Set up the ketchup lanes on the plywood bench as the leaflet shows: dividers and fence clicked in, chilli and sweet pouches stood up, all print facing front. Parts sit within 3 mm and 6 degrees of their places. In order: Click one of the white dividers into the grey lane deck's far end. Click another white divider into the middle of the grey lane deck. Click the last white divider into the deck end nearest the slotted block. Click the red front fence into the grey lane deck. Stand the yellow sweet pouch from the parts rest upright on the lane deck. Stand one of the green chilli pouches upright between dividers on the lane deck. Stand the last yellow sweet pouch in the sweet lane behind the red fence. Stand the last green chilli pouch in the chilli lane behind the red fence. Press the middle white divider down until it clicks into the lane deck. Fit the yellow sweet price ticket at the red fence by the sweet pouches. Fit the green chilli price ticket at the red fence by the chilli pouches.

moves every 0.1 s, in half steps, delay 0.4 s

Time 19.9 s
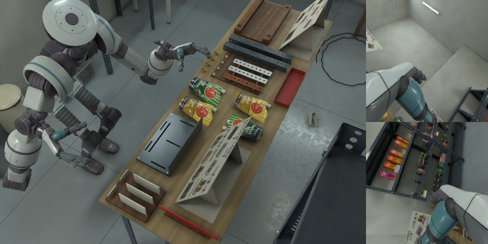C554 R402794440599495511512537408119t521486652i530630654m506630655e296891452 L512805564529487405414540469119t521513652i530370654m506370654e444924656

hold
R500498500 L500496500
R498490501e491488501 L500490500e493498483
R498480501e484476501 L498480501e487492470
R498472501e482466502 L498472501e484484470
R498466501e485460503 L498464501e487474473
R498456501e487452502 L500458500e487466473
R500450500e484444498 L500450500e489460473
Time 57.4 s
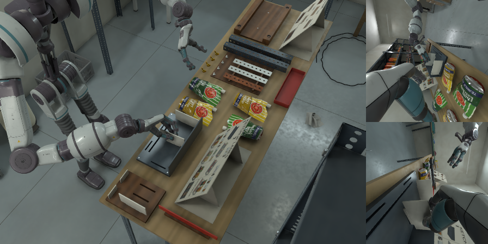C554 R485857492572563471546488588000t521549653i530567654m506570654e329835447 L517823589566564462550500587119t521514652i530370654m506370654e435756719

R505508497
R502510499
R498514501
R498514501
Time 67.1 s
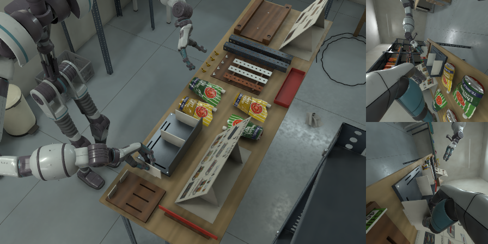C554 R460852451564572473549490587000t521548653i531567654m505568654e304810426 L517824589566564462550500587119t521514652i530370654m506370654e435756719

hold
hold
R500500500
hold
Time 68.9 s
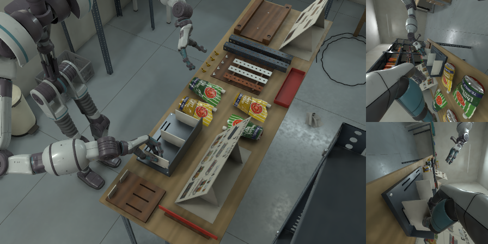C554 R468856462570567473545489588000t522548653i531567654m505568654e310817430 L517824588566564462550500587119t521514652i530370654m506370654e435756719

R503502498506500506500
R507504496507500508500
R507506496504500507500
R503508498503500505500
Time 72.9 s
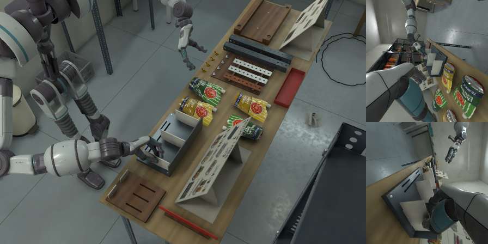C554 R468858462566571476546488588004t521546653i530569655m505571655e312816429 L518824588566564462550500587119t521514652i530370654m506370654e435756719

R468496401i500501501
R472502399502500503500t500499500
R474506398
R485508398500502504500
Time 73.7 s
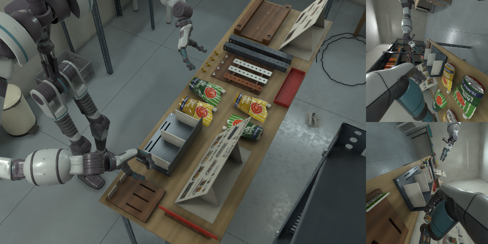C554 R457846438564573476546488588034t521531653i530585655m505585654e300803422 L517824588566564462550500587119t521514652i530370654m506370654e435756719

R567536441e588520509
R561530462500502504500
R545522479499504503500
R525512491
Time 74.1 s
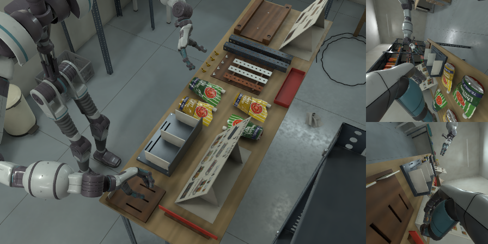C554 R459851415561576477547488587034t521531653i530585655m505585654e307805423 L517824589566564462550500587119t521514652i530370654m506370654e435756719

R511506496
hold
hold
hold
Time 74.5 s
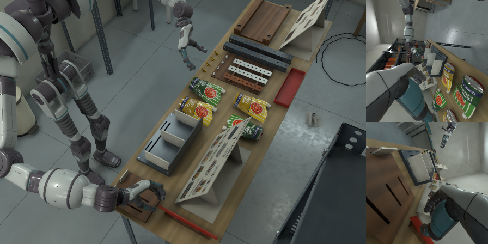C554 R471857406559578478548489587034t521531653i530585655m505585654e322809425 L518824589566565462550500587119t521514652i530370654m506370654e435756719

R509512499t500502500i500499500m500499500
R519524496499500503500t500505500i500495500m500496500
R529538495
R537542492t500504500i500495500m500496500
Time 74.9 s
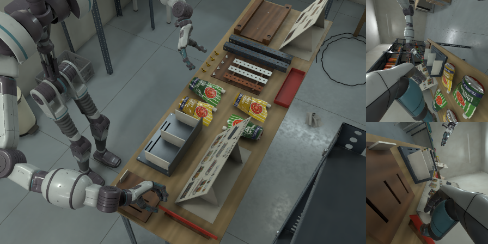C554 R473858405559577476549489587034t521531653i530585655m505585654e324809426 L517824589566564462550500587119t521514652i530370654m506370654e435756719

R530542492t500504500i500495500m500496500
R523532492t500504500i500495500m500496500
R512516493t500504500i500495500m500495500
Rt500504500i500495500m500495500
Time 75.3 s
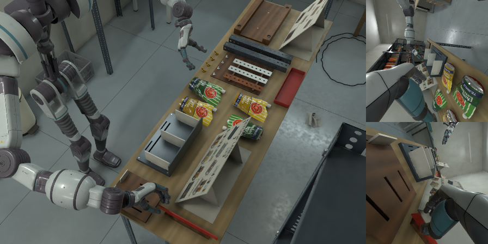C554 R476862405558578476549490587027t522535653i530581655m505582654e329811427 L517824589566564462550500587119t521514652i530370654m506370654e435756719

Rt500504500i500495500m500495500
Rt499504500i500495500m500495500
Rt499504500i500495500m500495500
R501500502t500504500i500494500m500495500
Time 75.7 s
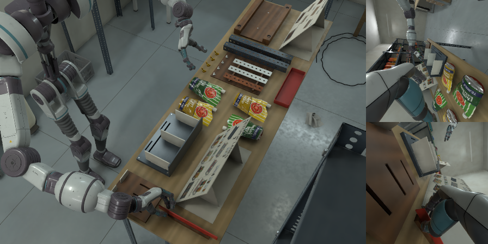C554 R481869403558578476549490587017t522539653i530576655m505578654e336814430 L518824589566564462550500587119t521514652i530370654m506370654e435756719

Rt500504500i500494500m500495500
Rt501500500m500495500
Rt501506498i500496498m500499499
Rt502517494i499490495m501497497
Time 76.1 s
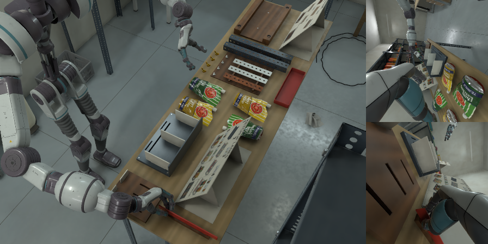C554 R481869403558578476549490587006t521544653i530570655m505571654e336814430 L517824589566564462550500587119t521514652i530370654m506370654e435756719

Rt503528489i499484492m501494496
Rt503529488i499482492m501492496
hold
Ri498482492
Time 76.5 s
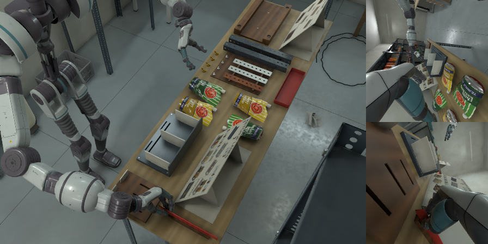C554 R481869403558578476549490587002t521544654i530566655m505567655e336814430 L517824589566564462550500587119t521514652i530370654m506370654e435756719

R500496500t503527489m500491496 L499500498500502500500t500499500i500501500m500502500
R500482500 L491500489503508501500t500495501i500505501m500505500
R495466503 L484500479504516502500t500492501i500508501m500508500
R473454513e458478478 L476500470504522502500t500490501i500510501m500510500
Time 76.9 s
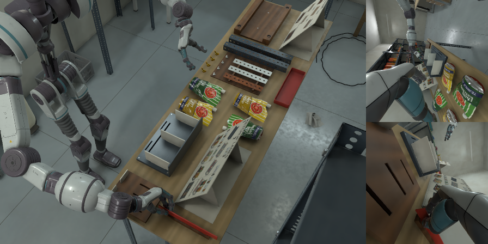C554 R481869403558578476549490587000t522547653i531565654m506568654e336814430 L517824588566564462550500587119t521514652i530370654m506370654e435756719

R445454525e427476473 L472502463506526503500t500490500i500510500m500511500
R420460537e400476474 L467502459506528503500t500489500i500510500m500511500
R408466544e390476480 L467502459507528505500t500489500i500510500m500511500
R401472545e386470482 L470502460507528505500t500489500i500510500m500511500
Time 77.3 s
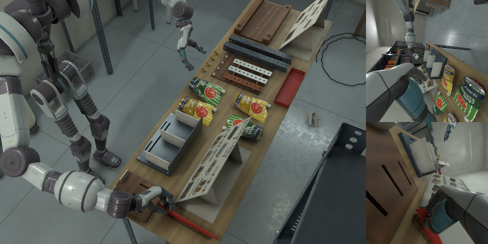C554 R481866403558578476549490587000t521547653i530566654m505568654e335813429 L516824587565565460553499585117t522510653i530374654m506373654e436759718

R402474547 L472502459507528505500t500489500i500511500m500511500
R403476549 L473504458506530503500t500489500i500510500m500511500
R403472549500496500500 L473502458506530503500t500490500i500511500m500511500
R403470549500492500500 L473502458507528505500t500491500i500511500m500511500
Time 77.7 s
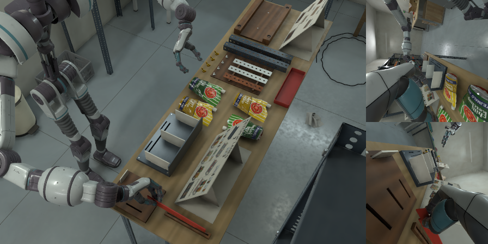C554 R467857410557578475550491586000t521547653i530566654m505568654e317808424 L509824578553568450570497572087t522496653i530389655m506388654e439770714

R407472551502486499500e414438494 L472504456507528505500t500491500i500511500m500511500
R420474553502476499500 L472504456507528505500t500491500i500506500m500505500
R437476550502466499500 L474504455508528502500t500492500i500506500m500505500
R456482544503460501500 L474506455509528504500t500498499i500505499
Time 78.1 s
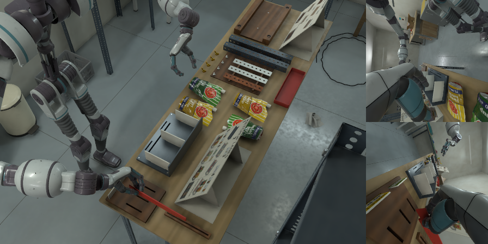C554 R447852420557578475549491587000t521547653i530566654m505568654e295799421 L503825570541572444583496555060t522482653i530402655m506402655e445782705

R471486538501460502500 L476506454507528505500t501486497i500513497m500508498
R482488533501460502500 L477506456507528505500t500499500i500501500m500502500
R488488532501460502500 L476504454506528503500t500496500i500502500m500502500
R496490530503460501500 L476506454506528503500t499505501i500494501m500497501e535518429
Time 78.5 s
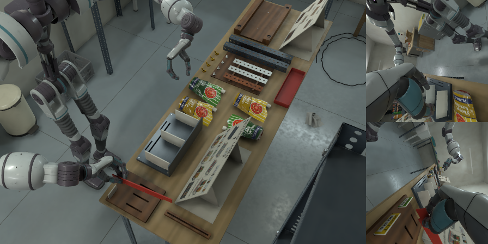C554 R430846431561578484536491593000t521547653i530566654m505568654e280788421 L496826561527576441593496538040t522472653i530412655m506412655e452791694

R503492533503460501500 L476506454506528503500
R508494534501460502500 L476506454508528502500
R513496534500462500500e561528497 L476506454509528504500
R517498534500462500500e566528499 L478506453507530505500
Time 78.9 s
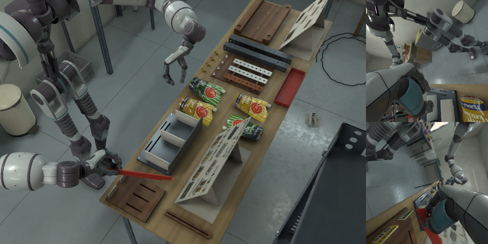C554 R425843439562578501509491599000t521547653i530566654m505568654e282790421 L491827552513579440598498518029t522466652i530418654m506416654e459798680

R521500536501462502500e574530501 L478508453506528503500
R526498538501460502500 L478508450506528503500
R529500539501460502500 L478508450506528503500
R534502538498462501500 L478510450506528503500
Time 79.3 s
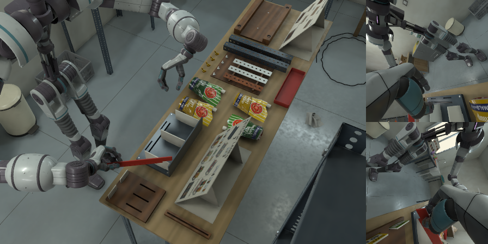C554 R426842446560578518482491598000t521547653i530566654m505568654e292796421 L485828542499582443600500498034t521469653i530415654m506414654e465801665

R536502539498462501500 L479510452508528502500e519496417
R537502541500462500500 L478510450508528502500e523482420
R538504543501462502500 L479510452508528502500e525468423
R542508545498462501500 L483510459506524503500e523464436
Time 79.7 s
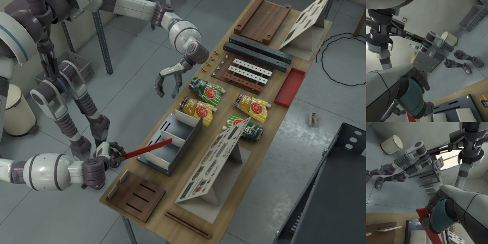C554 R430842454552578534456490589000t521547653i530566654m505568654e308803422 L480830533485584448597503477034t521469653i530415654m506414654e470804648

R545508550498462501500 L488506468504518502500e521462451
R549514562500462500500e604508528 L494504481503510501500e516470472
R552518567500466500500e600490521 L495502491502506499500e511478487
R544518560498476501500e579488517 Le506488499
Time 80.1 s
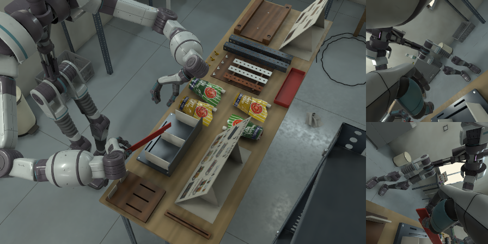C554 R437843463541578547434490574000t521547653i530566654m505568654e326807424 L475832523473586457591507458034t521469653i530415654m506414654e474801632

R530514545498488501500e550496515
R516510528500496500500
R507506512
R501500502499500498500
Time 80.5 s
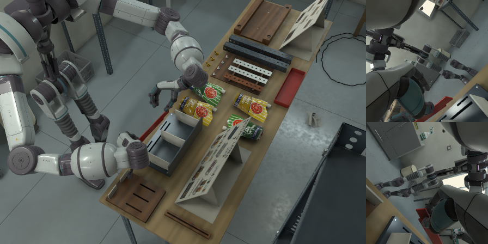C554 R446846475527578556416490554000t521547653i530566654m505568654e347808429 L473834518468587462586509450034t521469653i530415654m506414654e478795625

hold
hold
R501500502
hold
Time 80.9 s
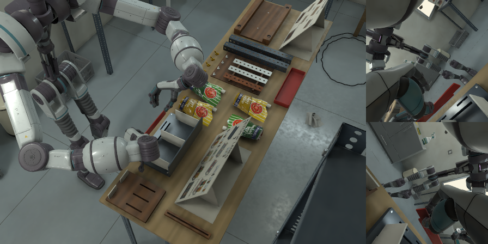C554 R450848482523579557413490549000t521547653i530566654m505568654e354808432 L473834518469587462586509450034t521469653i530415654m506414654e478794625

R500500500
L499504498t500499500m500502500
L498516492497500502500t500496500i500504500m500505500
L493532483495500503500
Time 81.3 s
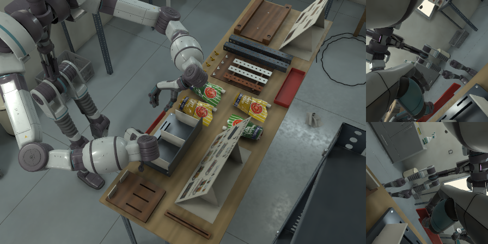C554 R450848482523579556413491549000t521547653i530566654m505568654e354808432 L473833518469587462586509450034t521469653i530415654m506414654e478794625

L488548475493500504500m500505500
L482556469493502504500t500497500i500504500m500505500
L482554473495502503500m500505500
L485540478t500497500i500504500m500505500e492514486
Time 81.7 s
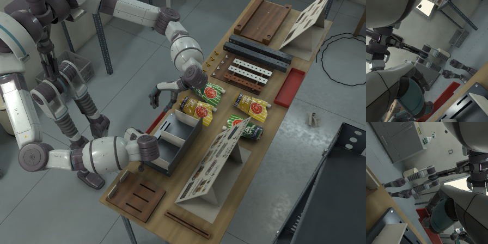C554 R450848482523579556413491549000t521547653i530566654m505568654e354808432 L473836517468586461586509450030t521467653i530417654m506417654e478795625

L491520489t500497500i500504500m500505500
L496508498i500504500m500505500
Lt500497500i500504500m500505500
Lt500497500i500504500m500505500
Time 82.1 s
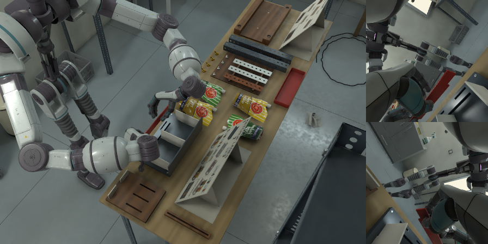C554 R450848482523579556413491549000t521547653i530566654m505568654e354808432 L470845512465584458585510449022t522464653i530421654m506423655e475801620

Lt500497500i500504500m500505500
Lt500497500i500504500m500505499
Lt499497500i500504500
Lt499497500i500504500m500500499
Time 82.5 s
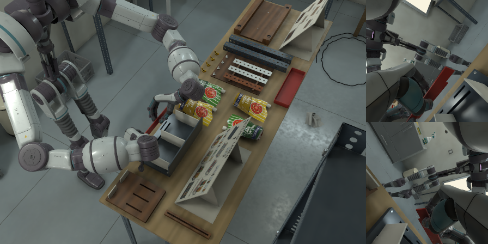C554 R450848482523579556413491549000t521547653i530566654m505568654e354808432 L469848511465584457585509449013t522461653i530426654m506429655e475802620

Lt500501500i500505500m500499500
Lt500497499i500502499m500502499
Lt501486496i500508497m500506498
Lt503475491i499513493m501510496
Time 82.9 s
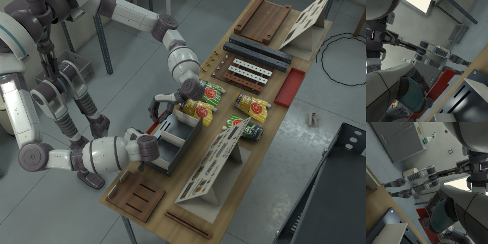C554 R450848482523579556413491549000t521547653i530566654m505567654e354808432 L469848511466584457585509449006t522458653i530431655m506433655e475802620

Lt503473490i499515493m501510495
Li499516493m501511495
Rt502520493i499486494m501493497
R501502502t501507498i500495498m500498499
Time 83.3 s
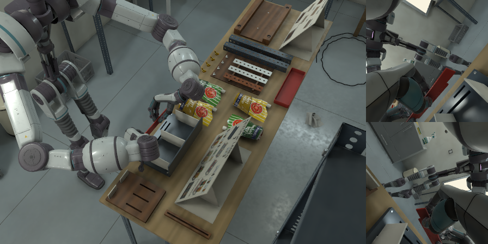C554 R450848482523579556413491549000t521547653i530566654m505567654e354808432 L469848511466584457585509449001t521455652i530435654m506433654e475802620

Rt500499500i500501500m500501500
hold
R500498500i500501500m500501500
Rt500500499m500501500
R499496498t500498500i500503500m500503500
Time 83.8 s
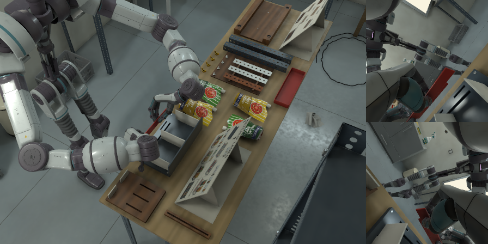C554 R450848482523579556413491549000t521546653i530566655m506567654e354808432 L469848511466584457585509449000t521454652i528435653m506434654e475802620

R494486490t500493500i500509500m500507500
R491472480t500488500i500513499m500510500
R486460467502506499500t500486500i500513500m500512500
R480454461501514497500t500491500i500510500m500510500 L500502500
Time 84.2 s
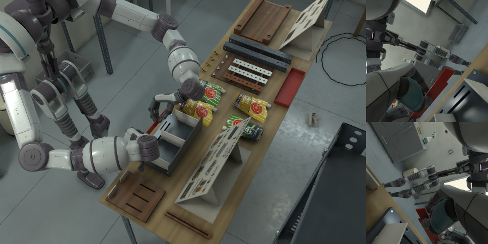C554 R450848482524579556413491549004t521545653i530568655m505569654e354808432 L469848511465584457585509449000t521454652i528435653m506434654e475802620

R474458459501524495500t500497500 L502518499502498499500
R473466465500532493500e418484466 L503534498
R472476468500538493500 L505548497504498500500
R476478470501538490500 L505550497
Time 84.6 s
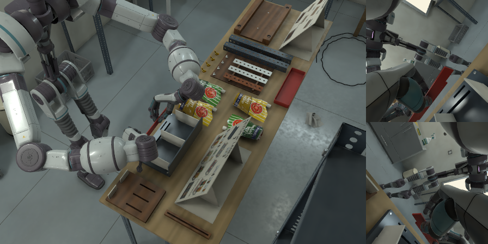C554 R449843478524579556414491550025t521534653i530580654m505579654e352806430 L469848511466584457585509449000t521454652i528435654m506435654e475802620

R478480473501538490500 L508544498503500498500
R479482475501538490500 L506540499
R479482475501538490500 L503526498
R480486477501538490500 L500514500
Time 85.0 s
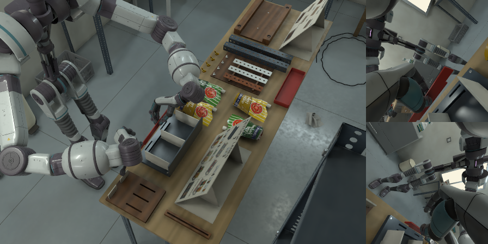C554 R444836471539578549426494567034t521531653i530585654m505585654e337803424 L469854510466584459586510450000t521454652i528435654m506435654e474804618

R481490479501538490500 L500504500
R482492480501538490500e415474493
R485492481501538490500e418470494
R486492483500538488500e422468496 Le503492501
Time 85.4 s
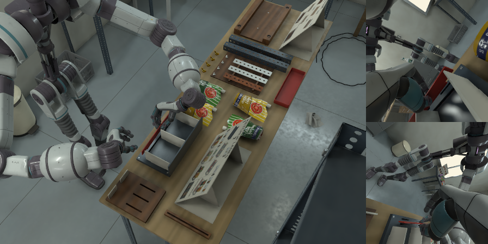C554 R441832465556575536447498585034t521531653i530585654m505585654e318800420 L471862510466585460586510450000t521454652i528435654m506435654e472807616

R487494485500538488500
R487494485498538489500
R488496486499538491500
R489496485498538489500
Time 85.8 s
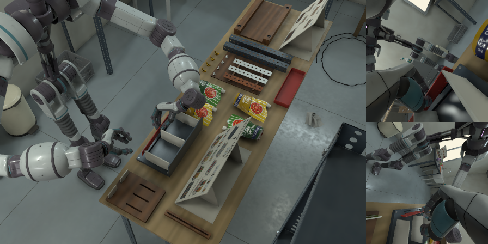C554 R438830460568571520471501596034t521531653i530585654m505585654e302796419 L471863510467585460586510450000t521454652i528435654m506435654e472807616

R490496487498536489500
R489498488498536489500
R491500489498538489500
R491500489498538489500
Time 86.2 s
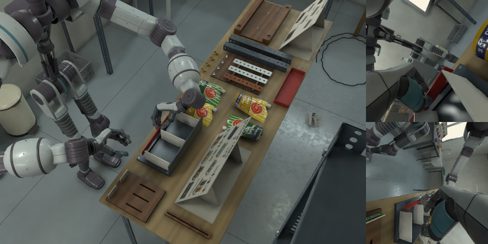C554 R435828456575566500498502600034t521531653i530585654m505585654e288789419 L471863510467585460586510450000t521454652i528435654m506435654e472806616

R492498491498536489500
R493498492498532492500
R494500494498532492500
R496502493499532491500
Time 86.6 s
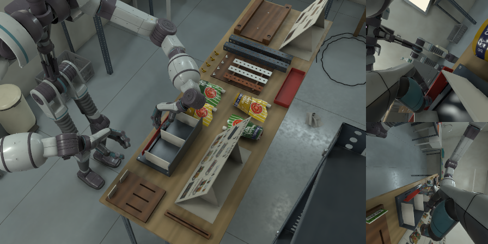C554 R434827452576561479525503597034t521531653i530585654m505585654e278781419 L471863510467585460586510450000t521454652i528435654m506435654e472806616

R496500493499530491500
R498500492498526492500
R498498492497520495500 Lt502474490i501515493m500510495
hold
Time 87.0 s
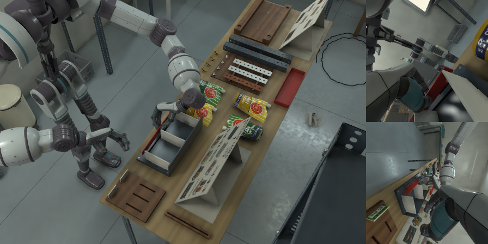C554 R432827450572557460547502588034t521531653i530585654m505585654e274779420 L471863510467585460586510450000t521454652i528435654m506435654e472806616

R500500500499504498500
hold
hold
hold
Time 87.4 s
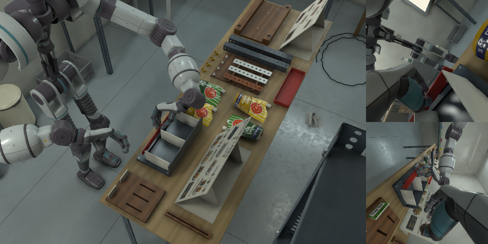C554 R431826448567553448562499578034t521531653i530585654m505585654e271789424 L471863510467585460586510450000t521454652i528435654m506435654e472806616

L503502498498502497500
L510506497495502496500
L510508494493504495500
L509508495493504495500
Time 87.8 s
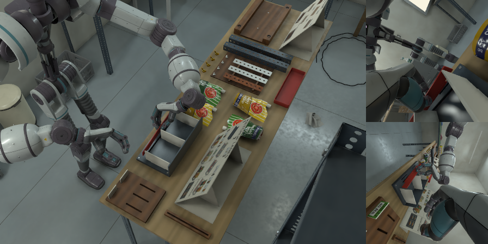C554 R431826448566552446563499577034t521531653i530585654m505585654e271791425 L471863510467585460586510450000t521454652i529434654m505435654e472806616

L505504497495504496500
hold
L500500500499500498500
hold
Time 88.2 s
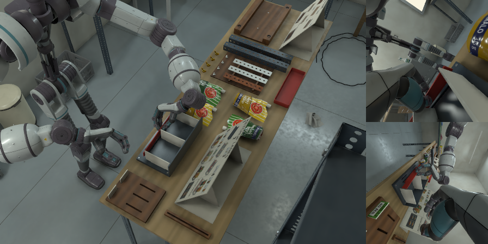C554 R431826448566552446563499577034t521531653i530585654m505585654e271791425 L472864509468585458585506448000t521454652i529434654m505435654e472806616

hold
hold
L500500500498502501500t501475490
L500502500496504500500
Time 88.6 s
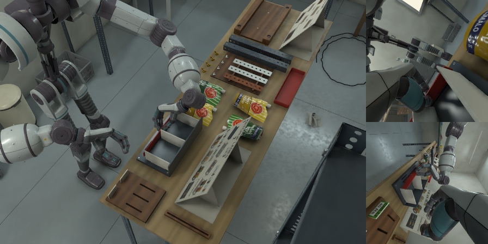C554 R431826448566552446563499577034t521531653i530585654m505585654e271791425 L473865509469585457585503447000t521454652i529434654m505435654e472806616

L500504500
L500506500
L500508500
L500508500
L501506502
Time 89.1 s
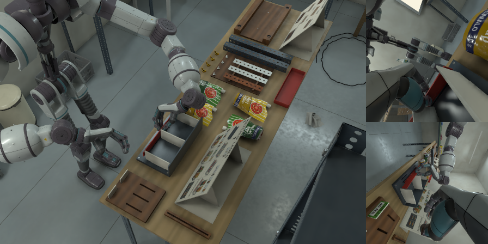C554 R431826448566552446563499577034t521531653i530585654m505585654e271791425 L473865509469584456584503446000t521454652i529434654m505435654e472806616

L502504503
L502502503502500499500
L501502502503500498500
L499504498
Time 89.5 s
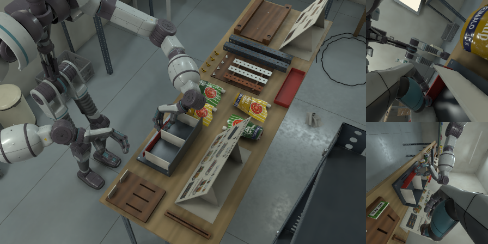C554 R431826448566552446563499577034t521531653i530585654m505585654e271791425 L473866509469584455584502445000t521454652i529435654m505435654e472807616

L498506497503500498500
L499508498
L499510498
R500500500 L500512500
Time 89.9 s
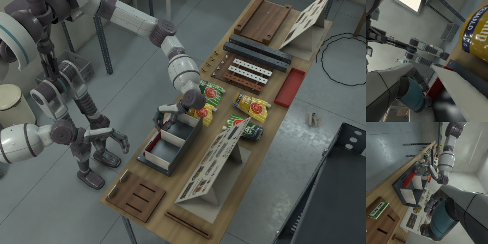C554 R431826448566552446563499577034t521531653i530585654m505585654e271791425 L473867509469584456584502445000t521454652i529434654m505435654e472807616

L498514501
L500520500
L499524498
L500500500t504475490m502509496
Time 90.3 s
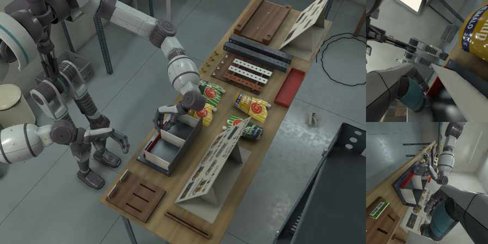C554 R431826448566552446563499577034t521531653i530585654m505585654e271791425 L473868509470585458584502445000t521454652i529434654m505435654e472807615

hold
hold
hold
hold
